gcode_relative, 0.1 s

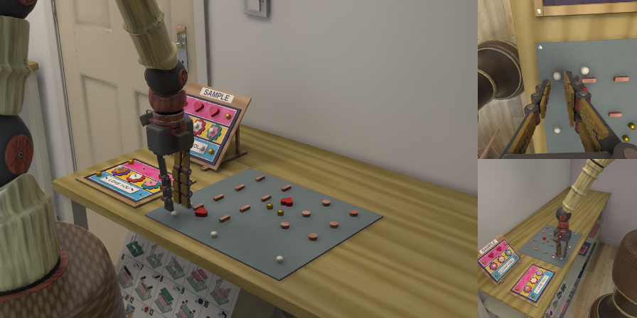R 379 381 46, 0 1 -100, 89 45 1, 24. Base. Camera 83 -966 716, 29 87 -39, 95 -32 -3

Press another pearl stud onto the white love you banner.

G4 P0
